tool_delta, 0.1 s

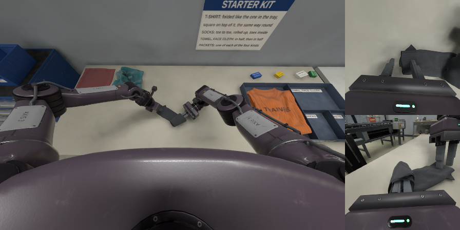R 44 681 310, -79 32 -52, -55 -3 83, 5. L -99 689 400, 27 93 25, 83 -10 -54, 44. Base. Head 0 63. Camera 713, 0 89 45, 100 0 0

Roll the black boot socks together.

R500500500500500500495 L500500500500500500500 B500500500 E500500
